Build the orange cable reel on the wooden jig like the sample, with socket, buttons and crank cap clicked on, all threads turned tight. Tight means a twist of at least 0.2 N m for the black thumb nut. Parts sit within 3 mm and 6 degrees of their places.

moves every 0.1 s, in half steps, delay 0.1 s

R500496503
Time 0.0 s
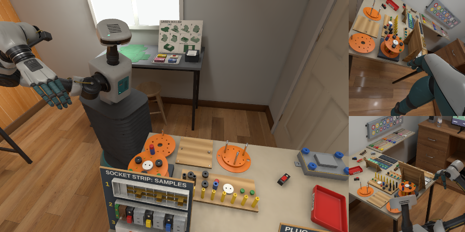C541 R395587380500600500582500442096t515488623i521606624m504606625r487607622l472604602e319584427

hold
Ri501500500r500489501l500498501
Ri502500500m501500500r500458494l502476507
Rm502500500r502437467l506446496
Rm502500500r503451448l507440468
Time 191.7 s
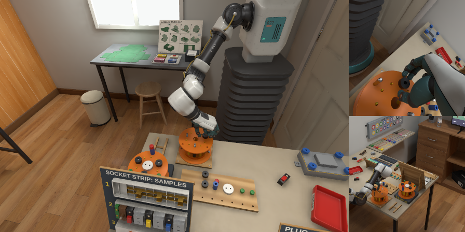C541 R528643383500600500600500501032t515524624i524570625m506570625r490540566l478539560e522613454

Rt500504500i500496500m500495500
R502498503
R502498503i500496500m500498500
Rt500503501i500496501m500501500
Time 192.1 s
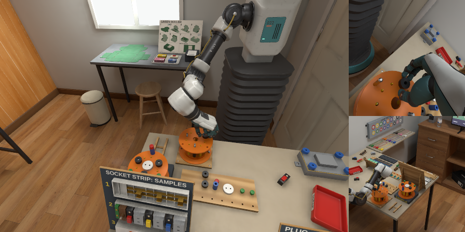C541 R528643383500600500600500501025t515527624i524567625m506567625r490540566l478539560e522613454

hold
Rt500501500i500499500m500499500
Rt500504499i499497499m500496499r500500499l501500499
Rt501509497i499494498m500493498r500500497l501500497
Rt501511497
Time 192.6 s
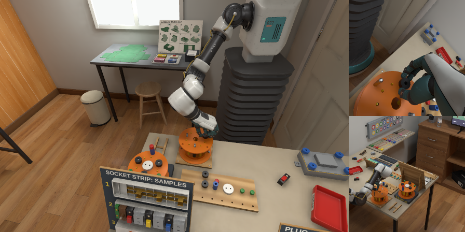C541 R528643383500600500600500501021t515530624i524565626m506567625r490540565l479539559e522613454

R501498502500502500500i499494498m500494498r500500497l501500497
R501498502500534500500r500500497
R501498502498578501500i499494498m500494498r500500497l500500498
R501498504498604501500t501512496i499493498m500493497r500500497l500500498
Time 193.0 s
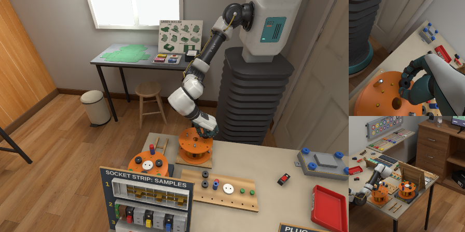C541 R528643383500600500599500484020t515531624i524565625m506566625r490540561l479539556e518613462

R502498503498608501500t501514496i499492498m500492497r500500497l500500498
R503498500500608500500t502514495i498491497r500501497l500501498
R502498499500606500500m499490497l500501498
R502498499498604501500
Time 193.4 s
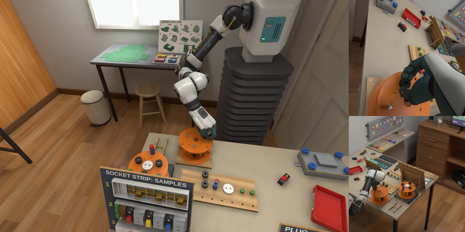C541 R529643384500600501559500419019t515532623i524565625m507567625r490540558l479540553e515616480

R502498499498600501500r499501499l500501499
R502498499500598503500
R502498499501600502500t501512497i499493499m500494498r500501499l500501499
R502498499501600502500t500511497r500502499
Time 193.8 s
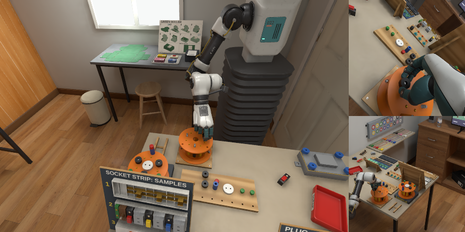C541 R529643383501600500489500401019t516531623i524564625m506565625r490541557l478541552e539630479

R500498500501600502500t500510497i499494498m500495498
R500498500502604503500t501513496i499493498m500494498
R500498500502608503500t501515495m500493497
R500498500502610503500t501516495i499493498
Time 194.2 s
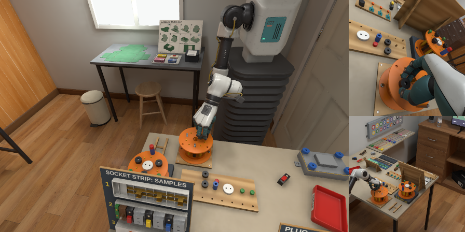C541 R529644383501600500424501435019t515530624i524564625m506565625r490543556l478542551e566633466

R499498498502612503500
R499498498501610502500t502515495
R498498501501578502500
R498496501501536502500
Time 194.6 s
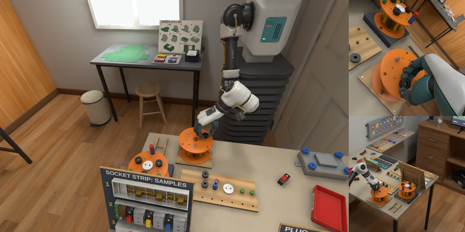C541 R529644383500600500400500509019t514530623i524563625m506565625r490543556l478542551e572627451

Rt503513496i499494498m500494498
Rt503516495m500493497
Rt503515496m500494498
R501496502500496500500t501507498i499498499m500497499
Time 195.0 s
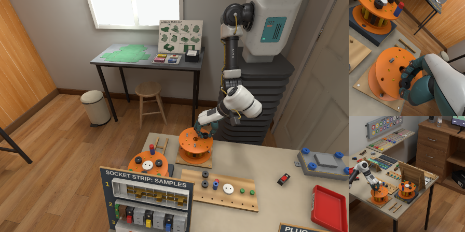C541 R529644383500600501401500517019t515530624i524563625m506565624r490543556l478542551e572627450

R501496502500492500500t500499500i500501500m500501500
R501496502500462500500t500497500i500503500m500503500
R501496502499420498500t500496500i500504500m500504500
R502496503499396498500
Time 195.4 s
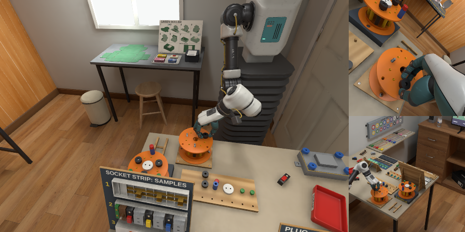C541 R529644383500600501400500497024t515527624i524565625m506567625r490543556l478542551e571630456

R502496506498388501500m500501500
R501496504498390501500i500502500r500499502l500499502
R501496502497392500500t500499500m500501500r500499504l500499503
R503496500499394498500i500502501r500497504l501498506
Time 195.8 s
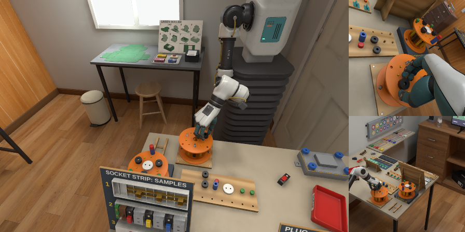C541 R529643383499600501432500426029t515525624i524568625m506569625r490542557l478541552e557633471

R503496500499398498500t500499501r500499506l500499504
R503496500499402498500t500499501r500500504l500500503
R502496503499404498500r500501503l500500502
R502496503500404497500r500500502
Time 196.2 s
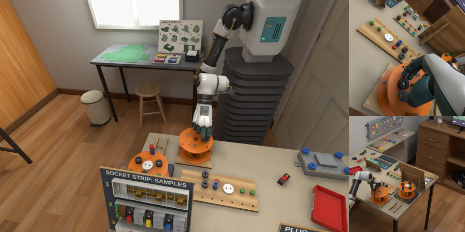C541 R528643383499600500501500400032t514524625i524570626m506570625r490541563l478540557e527625481

R501498502500400497500m500500501l501500501
R502496499500398497500r500499501l501500501
R500496497500394497500r500499501
R500496497500394497500l500499501
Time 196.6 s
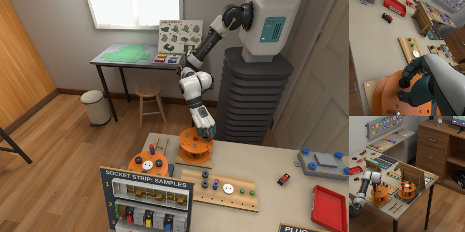C541 R529644384499600500568501427032t514524625i524570626m506570626r490540565l479540559e514614475

R502496499500392497500r500500501
R502494499499392498500
R503494500499424498500
R503494500502468499500
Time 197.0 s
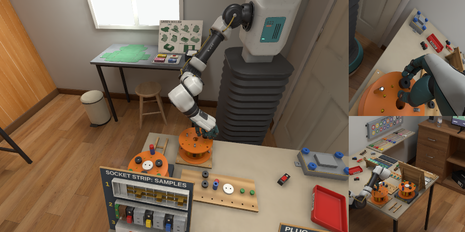C541 R528643383500600499600499494032t514524625i524570626m506570626r490540566l478539560e521613455

hold
hold
R502498503
hold
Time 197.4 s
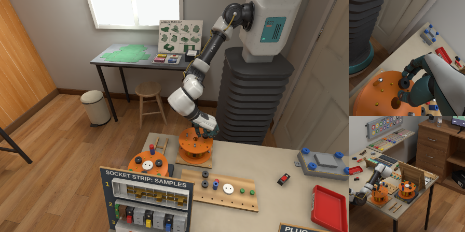C541 R528643383501600500600499501032t514524625i524570626m506570626r490540566l478539560e522613454

Rt501506500i500494500m500494500
hold
R502496503t500506500i500494500m500494500
Rt500503499i499498499m500498499
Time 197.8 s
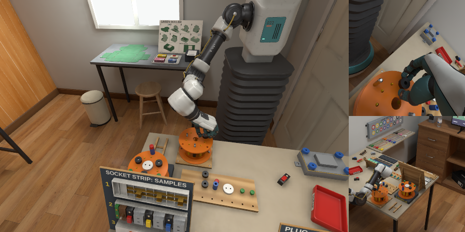C541 R528643383501600500600499500023t515528625i524566626m506566626r490540566l478539560e522613454

Rt501509497i499495498m500496497r500500498l501501498
Rt502516495i499492497m500492496r500500497
R501496502498516501500t502517494i499491497r500500497l501500497
R501496502500560503500i499490498m500491497r500500497l500500498
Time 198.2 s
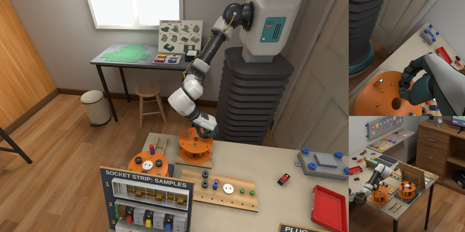C541 R528644383501600500600499499020t515530624i524565625m506565625r490540564l479540558e521613456

R501496504501596502500t501516495r500500497l500500498
R501496504500606500500i498491497r500500497l500500498
R502498503498608501500t503515495m499490496r500500497l501501498
R501498502498606501500
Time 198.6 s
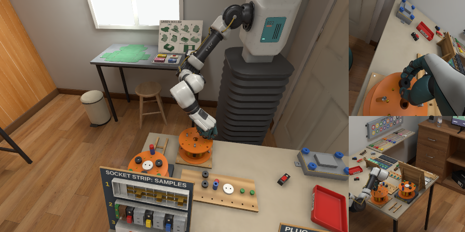C541 R529644384500600501578500438019t514531623i524564625m507566625r490540560l479540555e513614475

R502498499498604501500t504516495r500501497l500501498
R502498499498602501500
R502498499498600501500
R502498499501598502500m500491497r499501499l500501498
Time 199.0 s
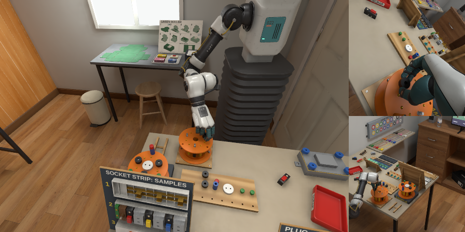C541 R529644384500600500515500401019t515531624i524564625m506565625r490541558l479541553e528625482

R502498499501600502500
R502498499501600502500
R502498499502604503500r500501499
R499498498502606503500
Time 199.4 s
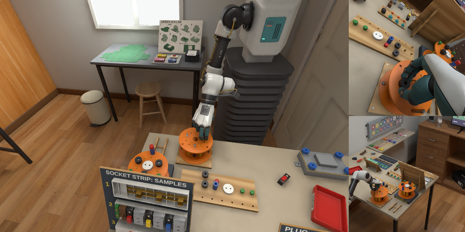C541 R529644384501600499444500417019t516530624i524564625m506565625r490542557l478542551e559634471

R499498498502608503500
R499498498501612502500
R499498498501614502500
R500496500501596502500
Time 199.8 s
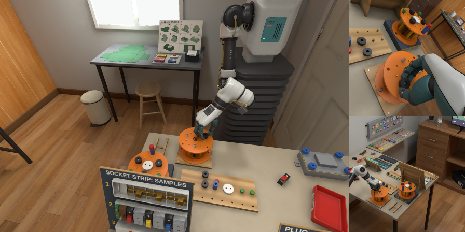C541 R529644383501600499401501483019t515530624i524564625m506564625r490542556l478542551e572629455

R500496500501554502500
hold
hold
R500496503500494500500t502515496i499493499m500494498r500501500
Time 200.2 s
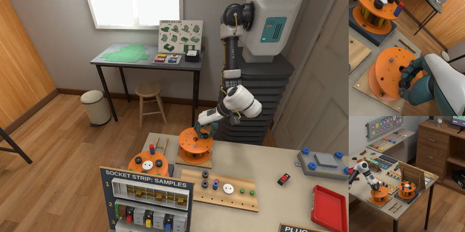C541 R529644383500600500402500517019t515530624i524563625m506564625r490542556l478542551e572627450

R500496503500484500500t501506498i500497499m500497499
R501496502500448500500t500499500i500501500m500501500r500499500
R501496502500412500500t499498500i500503500m500503500r500499500
R502496503500394500500t499497500i500505500m500505500
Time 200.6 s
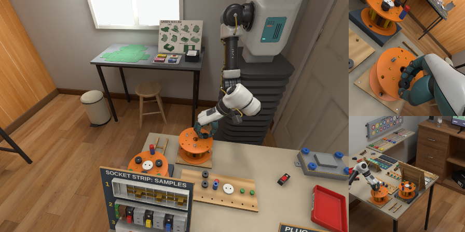C541 R529644383500600500400500491022t516528624i524565625m506565625r490542556l478542551e571630458

R501496504500390500500
R500496503500390500500t500498500i500502500r500500501l500500501
R501496502497392500500t500498500i500501500m500501500r500500503l500498504
R503496500499396498500r500499504l500499503
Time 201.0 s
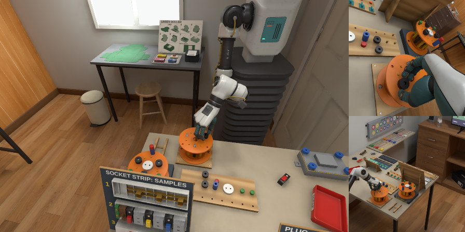C541 R528644383499600501437500422029t515525624i524569625m506569625r490542557l478542551e555633473

R504496502499400498500i500501500r500499507l501498505
R504496502499402498500r500499505l500500503
R502498503500404497500r500500504l500500503
R501498502500402497500r500500502l500500502
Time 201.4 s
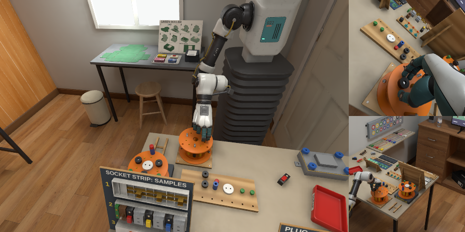C541 R529644384499600500506500400031t515524624i524570625m506570625r490540564l478540557e525623482

R500498500500398497500r500500502
R499496498500396497500
R499494498500396497500l501500501
R502494499499394498500
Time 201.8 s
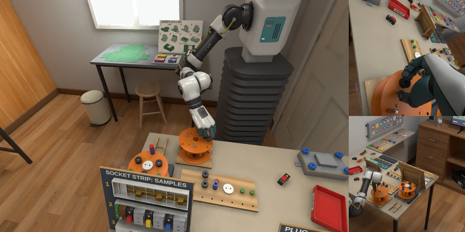C541 R528644384499600500572501431031t515524624i524570625m506570625r490540566l478540558e513613474

R502496499499392498500
R502496499502400499500l500499501
R503494500502438499500
R504494502500476500500
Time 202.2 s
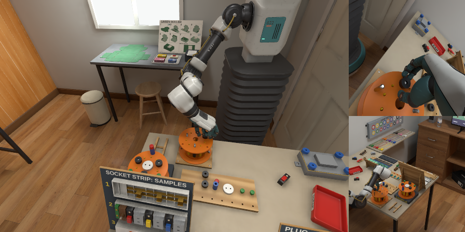C541 R528644383500600499600499496031t515524624i524570625m506570625r490540566l479539560e522613455

R501496504
hold
hold
hold
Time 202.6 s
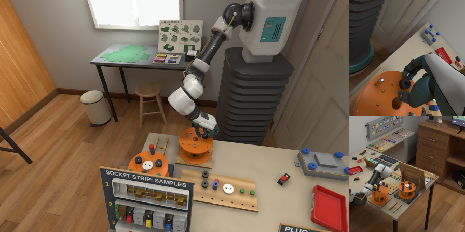C541 R528643384500600499600500501031t515524624i524570625m506570625r490540566l479539560e522613455

R502498499
hold
R501498502
hold
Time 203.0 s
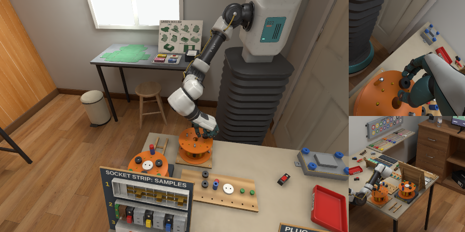C541 R528644383500600499600500501031t515524624i524570625m506570625r490540566l479539560e522613454

hold
Rm500499500
Rt500504500i500496500m500495500
R504498502
Rt500504500i500496500m500501500
Rt500503500i500496500m500501500
R501496502t500503500
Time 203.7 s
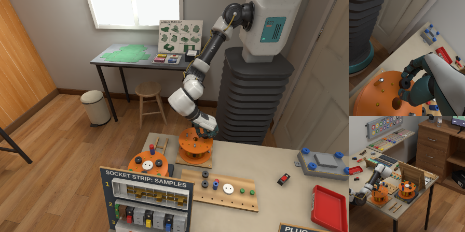C541 R528644383500600499600500501024t515528624i524566625m506568625r490540566l479539560e522613454

Rt500501500i499499500m500498500
Rt501506499i499497499m500495499r500500498l500501498
Rr500500497l501500497
R501498502500530500500t501507498i499496499r500500497l501501497
R501498502501574502500t501508497i499495498m500496498r500500497l501501497
R502498503501600502500t501510497i499494498m500495498r500500497
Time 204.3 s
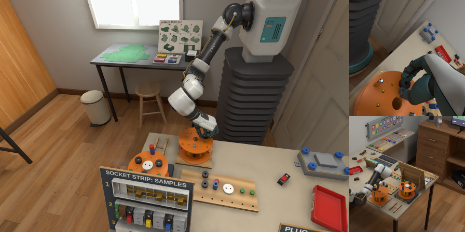C541 R528644383500600500599500485021t515531624i524565625m506567625r490540563l479540557e518614462

R501498502498608501500t501511497i499493498m500494498r500500497l500500498
R501498502497608500500t501513496i499492498m499492497r500500497l500500498
R503498500498606501500t502513496l500500498
R502498499500602500500i498491498r500501497l500501498
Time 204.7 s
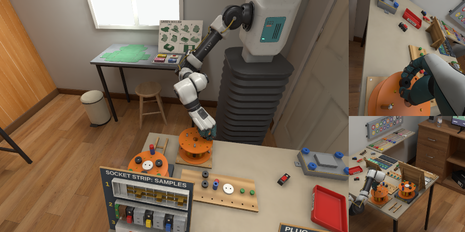C541 R529644384500600500560500420019t515532623i524565625m506567625r490540559l479540554e515616480

R500498497498600501500t502514496i498490497m500491497l500501498
R500498497500598503500
R500498497501600502500t500513496i498491497m500494498r499501499l500501499
R500498497501600502500t500515495m500493498
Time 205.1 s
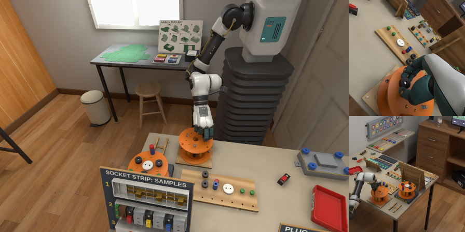C541 R529644383501600500491500400019t516531624i524564625m506565624r490541557l479541552e539630479

R500498497501600502500r499501499
R499498498502604503500t501516495m500494498r500501499
R499498498502608503500i499492498
R499498498502610503500
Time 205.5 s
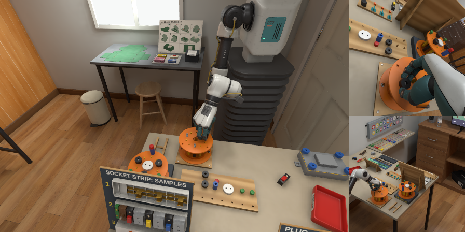C541 R529644383501600500425501434019t515530624i524564625m506565625r490542556l478542551e566633466

R499498498502612503500
R497498500502614503500
R498496501501584502500
R498496501501538502500
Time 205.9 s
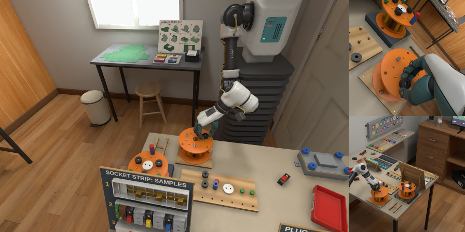C541 R529644383500600500400500508019t514530624i524563625m506565625r490543556l478542551e572627451

hold
Rt503515495i499494498
Rt503516495
Rt502508498i499497499m500497499
